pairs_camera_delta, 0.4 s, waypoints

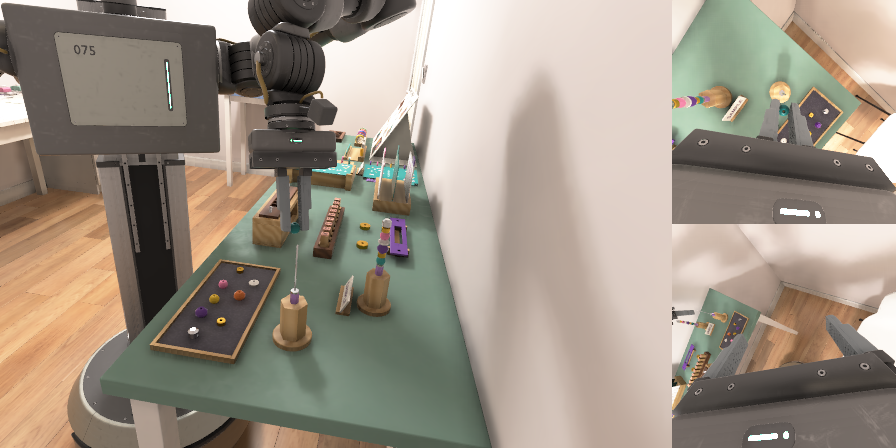R -614 -168 386, 45 89 -10, -84 39 -37, 110. L -56 -3 522, 2 100 9, -95 5 -32, 14. Base. Camera 407, 9 -90 -42

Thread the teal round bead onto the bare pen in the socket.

R: position x=-1 y=+0 z=+0 | L: position x=+2 y=-1 z=-3 rotation rx=-0.1 ry=+0.0 rz=-0.2 grip=-14 | base forward=+1 left=+0 turn_left=+0.1
